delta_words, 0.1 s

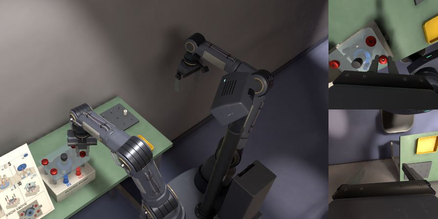R 254 1223 1399, 0 100 0, -74 0 -67, 110. L -163 1335 1046, 0 100 0, 99 0 15, 24. Base. Camera 1479, 9 71 70, 99 -12 0

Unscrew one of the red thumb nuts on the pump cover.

R right 0 L left 1 down 1 tipaway 0 open 15 B500500500
